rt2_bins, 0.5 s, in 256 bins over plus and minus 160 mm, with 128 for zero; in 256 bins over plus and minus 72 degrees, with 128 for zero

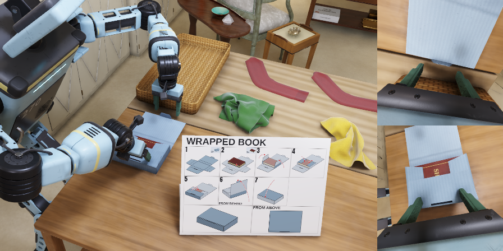R 459 -4 47, -1 48 -88, 100 2 0, 90. L 462 274 33, 0 1 -100, -100 0 0, 79. Base. Camera 905 -794 991, -23 71 -67, 94 35 4

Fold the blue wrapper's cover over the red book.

0 128 128 128 128 128 128 46 128 121 115 123 128 128 71 128 128 128
